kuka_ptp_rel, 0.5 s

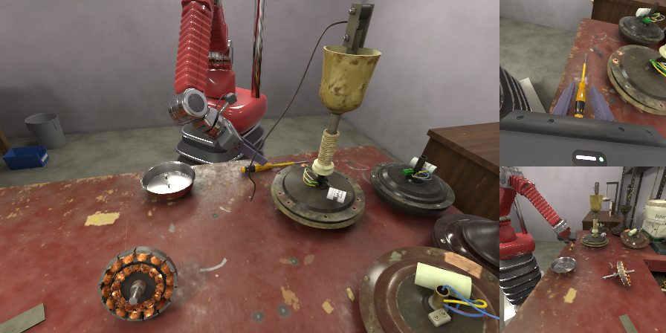R joints -28 46 89 47 74 44, 420 434 53, -56 49 -67, 66 75 0, 40. Camera 1030 728 479, -73 -39 -57, -50 87 4

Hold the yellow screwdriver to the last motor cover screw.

PTP_REL {A1 -0.03, A2 2.22, A3 0.15, A4 0.84, A5 -1.85, A6 -1.55}
